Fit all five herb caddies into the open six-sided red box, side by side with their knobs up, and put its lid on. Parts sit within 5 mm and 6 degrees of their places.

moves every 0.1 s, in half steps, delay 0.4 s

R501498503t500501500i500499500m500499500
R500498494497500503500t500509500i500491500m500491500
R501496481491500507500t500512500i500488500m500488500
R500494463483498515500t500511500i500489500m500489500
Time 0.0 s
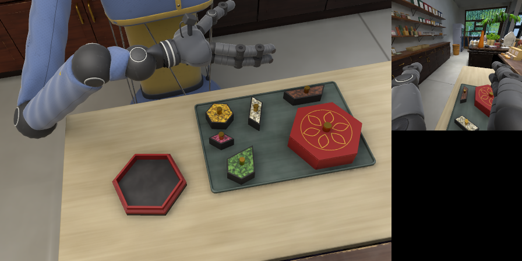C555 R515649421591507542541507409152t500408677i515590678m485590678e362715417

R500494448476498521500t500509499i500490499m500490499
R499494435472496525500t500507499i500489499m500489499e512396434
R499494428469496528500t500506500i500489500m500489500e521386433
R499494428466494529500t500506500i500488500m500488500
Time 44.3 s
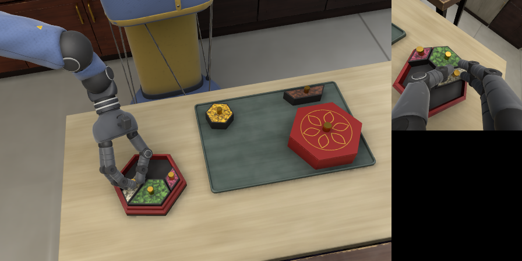C555 R441708357525566430421472446013t500481677i515513677m485520679e321599408

R501474503
R509464510
R523466523502498501500
R543476542502494501500e542468487
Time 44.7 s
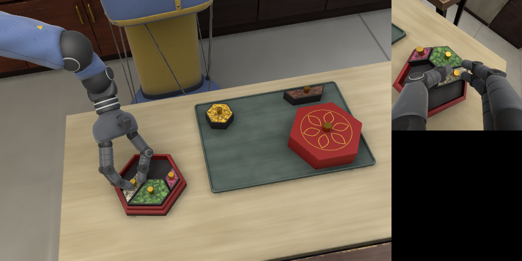C555 R441707357525566430421472446020t500478677i515520678m485521678e321599408

R565486563502492501500e570468472
R578494578502492501500e591472462
R582498584502492501500e603472460
R582498584502490501500e611470466
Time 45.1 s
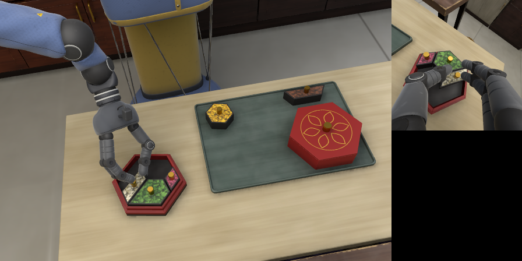C555 R444701360526567430421473444020t500478676i515520678m485521678e322595408

R582498584504490502500e616470470
R581498581504492500500e623470475
R581498581503492499500e627472481
R582498584502490501500e633474488
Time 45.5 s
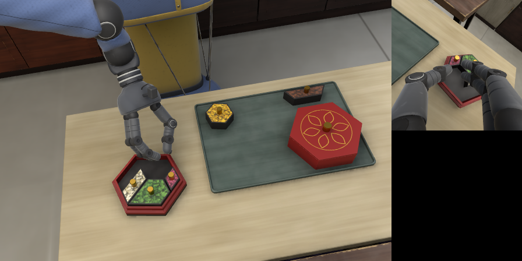C555 R460701376531567433425473439020t500478676i515520678m485521678e341587401

R581498583502490501500e634476495
R576498577503492499500e625478502
R570500572503492499500
R559500561502492501500
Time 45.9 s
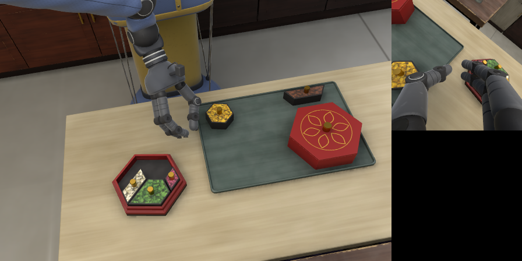C555 R477701393535569436429475434020t500478676i515520678m485521678e369579396

R547500548
R530504532500496500500
R515508517
R504510506
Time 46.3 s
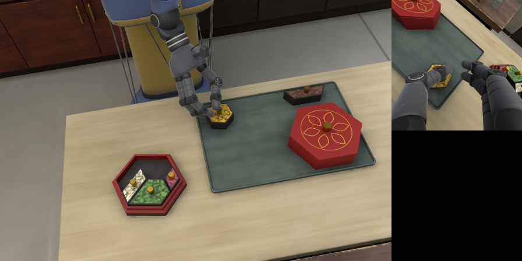C555 R493701408539569440434476429020t500478676i515520678m485521678e398574397

R501506503
R501502503
hold
hold
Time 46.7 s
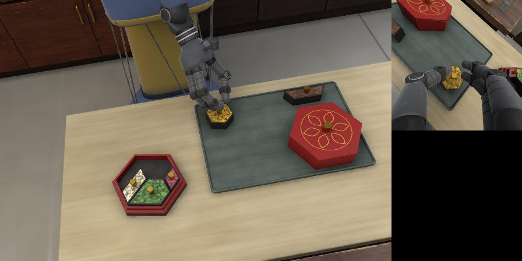C555 R498702413541570441435476428020t500478676i515520678m485521678e411573398

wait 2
R502500505
R502504505
R502508505500502500500
R501510503
R501510503500500500500
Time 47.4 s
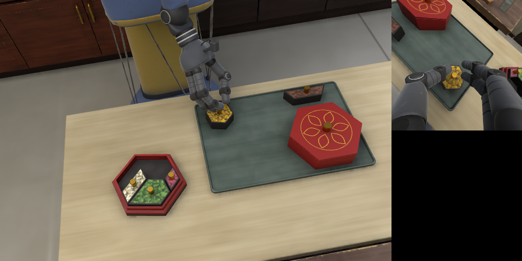C555 R498703413541570441435476427020t500478676i515520678m485521678e411574398

R501508503
R501508503
R503508503
R503510503
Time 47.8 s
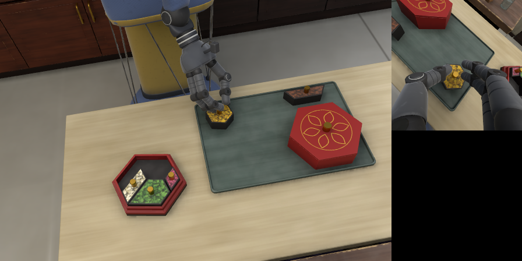C555 R498705413541570441435476428020t500478676i515520678m485521678e413575397

R501508503
R501508503e492508494
R501506503e493508495
R501506503
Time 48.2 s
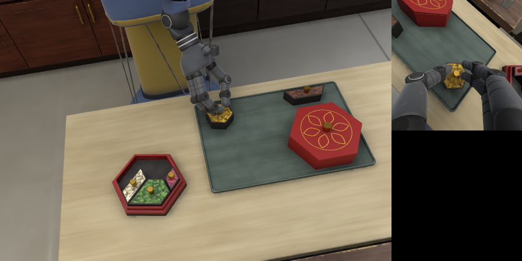C555 R498707413541570441435477428020t500478676i515520678m485521678e414578396

R501506503
R501498503
hold
hold
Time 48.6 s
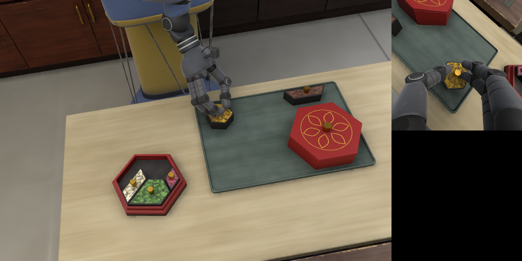C555 R498709413541570441435477428020t500478676i515520678m485521678e415579396

hold
hold
hold
R501498503500500500500t500499501
